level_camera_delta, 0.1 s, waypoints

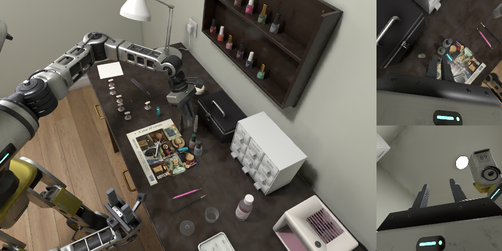R -151 648 298, 0 -100 0, -73 0 68, 51. L 41 736 690, 34 91 -24, -57 -1 -82, 11. Camera 889, 4 75 66, 100 -5 0

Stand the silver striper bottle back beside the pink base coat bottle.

R500500499499499500500 L500572501501505500489
